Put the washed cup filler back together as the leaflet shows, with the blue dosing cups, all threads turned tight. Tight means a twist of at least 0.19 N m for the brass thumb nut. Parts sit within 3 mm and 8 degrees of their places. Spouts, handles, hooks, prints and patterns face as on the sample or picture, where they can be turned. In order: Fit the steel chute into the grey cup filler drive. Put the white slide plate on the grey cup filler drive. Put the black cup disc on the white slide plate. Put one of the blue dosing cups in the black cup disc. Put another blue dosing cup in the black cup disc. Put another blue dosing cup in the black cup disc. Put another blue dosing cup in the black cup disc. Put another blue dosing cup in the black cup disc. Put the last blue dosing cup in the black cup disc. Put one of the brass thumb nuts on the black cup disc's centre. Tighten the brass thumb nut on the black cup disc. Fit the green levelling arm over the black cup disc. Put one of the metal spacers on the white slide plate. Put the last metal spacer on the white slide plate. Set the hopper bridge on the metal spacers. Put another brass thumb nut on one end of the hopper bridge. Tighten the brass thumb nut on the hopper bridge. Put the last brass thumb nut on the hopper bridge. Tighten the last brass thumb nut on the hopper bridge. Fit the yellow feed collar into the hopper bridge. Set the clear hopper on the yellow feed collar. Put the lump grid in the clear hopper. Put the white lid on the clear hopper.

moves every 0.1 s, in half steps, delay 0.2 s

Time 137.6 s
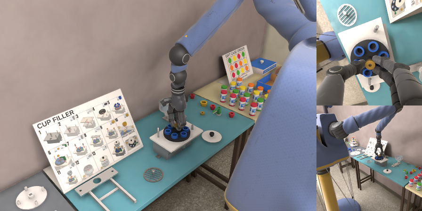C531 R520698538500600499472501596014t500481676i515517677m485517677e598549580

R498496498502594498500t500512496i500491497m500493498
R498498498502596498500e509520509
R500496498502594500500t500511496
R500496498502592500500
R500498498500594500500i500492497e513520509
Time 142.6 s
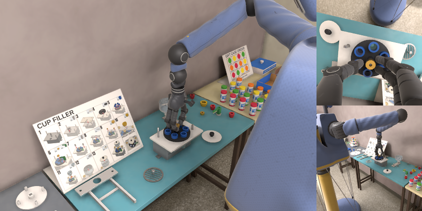C531 R520698539500600499453499412031t500473677i515526678m485527678e605566586

R498498496500406500500e491484495
R498496496500406500500
R498496496500406500500e496482496
R500498496500408500500
R498496496500406502500e491482493
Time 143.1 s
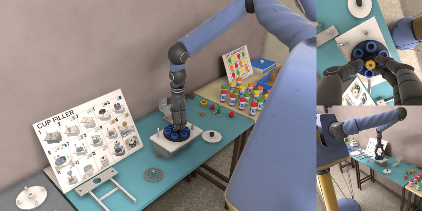C531 R520698539500600499539499408031t500473677i515526678m485527678e603561585

R500498496500406502500
R500496496500406500500
R499496494500408500500e493484495
R499498494500406500500
R499498494500406500500e493482495
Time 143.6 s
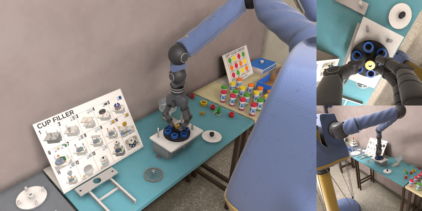C531 R519698539500600500596500473031t500473677i515526678m485527678e601556583

R502496496498406500500
R500496496498406500500e493480493
R502498498500406500500
R500496496500406502500
R502496496500406502500t500505500i500496500m500496500e495482492
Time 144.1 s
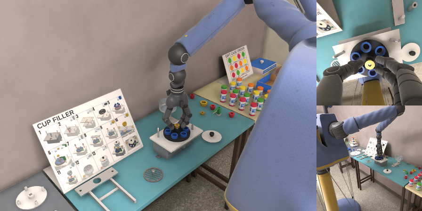C531 R519698538500600499581500559031t500473677i515526678m485527678e598550580

R502498496500408500500m500495500
R502498498500406500500t500505500i500496500m500495500
R502498498500406500500t500505500i500496500m500495500e491482491
R502496498500406500500t500500499i500496500m500495500
R502496498500424500500i500496500m500495500
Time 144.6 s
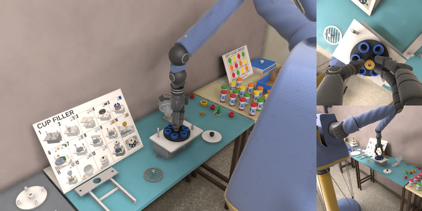C531 R520698538500600499505501600023t500477677i515522678m485522678e595544578

R502496498500462500500i500496500m500495500
Ri500496500m500501500
Ri500501500m500499500
R500498496500500500500t500507498i500496498m500494498
Rt500513496i500491497m500489496
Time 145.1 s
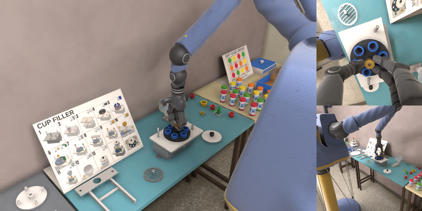C531 R520698538500600500462500592020t500476676i515518678m485518678e594542577

Rt500511496m500491496
R500498496500518500500i500492497e516526514
R500498496500556500500t500509497m500493497e542576538
R500496498500584500500m500493498e540582536
R500498498500592500500
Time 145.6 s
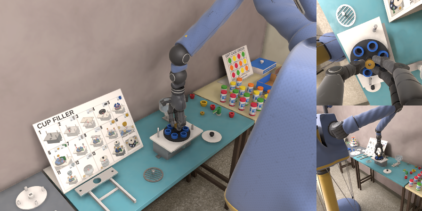C531 R520698538500600499480501598015t500479675i515517677m485516677e598549580

R498498496502594500500t500511496i500492497m500492497
R498496496502594498500
R498498496500594498500e511522509
R498498498500594500500m500492498
R500496498502594500500
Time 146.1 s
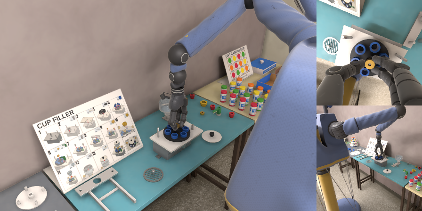C531 R520698538500600499564501577014t500479676i515517677m485515677e602559584

R500496498502594500500e511518507
R500498498502594500500
R500496498502594500500
R500496500500594500500e513520507
R500498500500594500500t500509497
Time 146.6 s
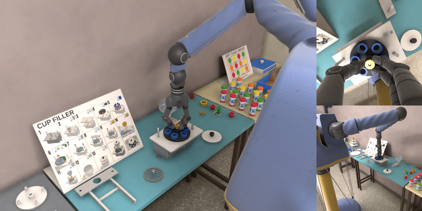C531 R519698538500600499600500498014t500479676i515517677m485515678e604564585

R500498498502592498500
R500496498502590498500e507518505
R500498500502590500500e504500502
R502498500502592500500e502498500
R502496498500594500500
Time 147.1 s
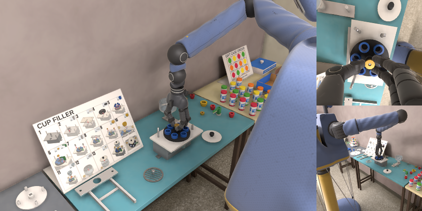C531 R519698539500600499562499422014t500479676i515517677m485515678e605567586

R502496498500594500500e508518503
R502498498500592498500
R502496498502592498500
R502496498502594500500e511516505
R502498498500594500500
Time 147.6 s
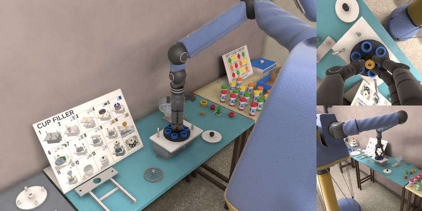C531 R520698539500600499478499402015t500479676i515517677m485515678e607571587

R502496496500594500500
R502496496502594498500e504516504
R502498496502594498500
R502496496500594500500e506516501
R502496496500596500500
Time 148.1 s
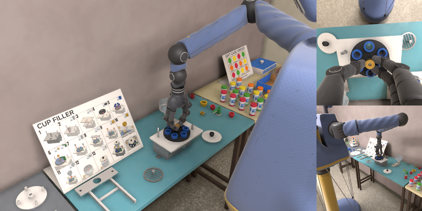C531 R520698539500600499410500455014t500479676i515517677m485515678e608575588

R502498496500594500500e506516501
R502496496500592500500t500505498i500496498m500496498
R502496496500594498500t500501500i500499500m500499500
R500498496500586498500t500499500i500501500m500501500e500514500
R500496496502550500500t500497500i500502500m500502500
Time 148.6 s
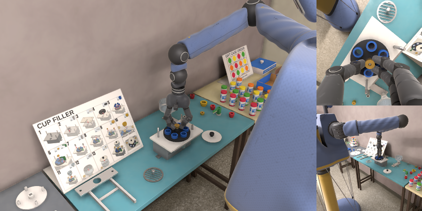C531 R520698538500600499410500543016t500479676i515518678m485516678e610580589

Rt500496500i500504500m500504500
Rt500494500i500507500m500510500
Rt500496500i500507500m500510499
Ri500505500m500507499
R500498498500488500500m500502500
